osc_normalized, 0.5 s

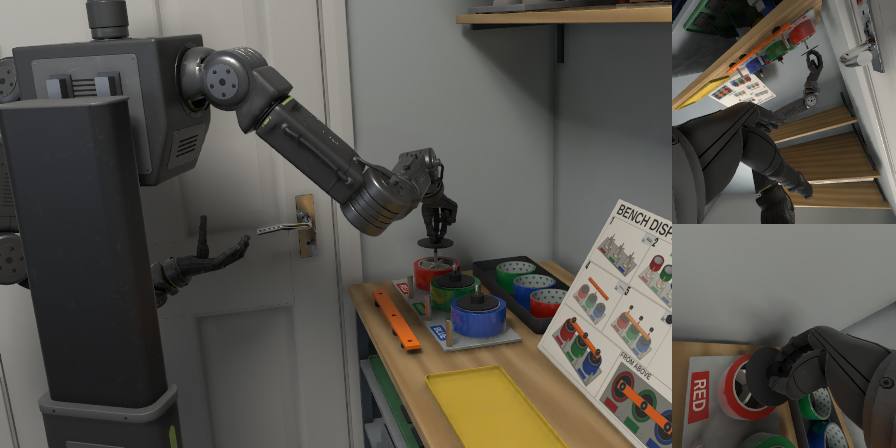R 492 -462 125, 0 0 -100, 96 -26 0, 18, tips 14 25 104, 20 56 105, 6 55 105, -9 36 47, -18 35 43. L 252 -72 204, 28 -39 88, -1 91 41, 81, tips 13 10 103, 18 -89 104, 3 -90 105, -11 -90 102, -24 -88 86. Base. Camera -1088 -735 607, 92 29 -27, 28 -96 -7

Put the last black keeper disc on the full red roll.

[-0.017, 0.002, -0.053, 0.000, 0.000, 0.000, 0.93, 0.000, 0.000, 0.000, 0.000, 0.000, 0.000, 0.000, 0.000, 0.000, 0.000, 0.000, 0.000, 0.000, 0.000, 0.000, 0.000, 0.000, 0.000, 0.000, 0.000, 0.000, -1.00, 0.000, 0.000, 0.000, 0.000, 0.000, 0.000, 0.000, 0.000, 0.000, 0.000, 0.000, 0.000, 0.000, 0.000, 0.000, 0.000, 0.000, 0.000]
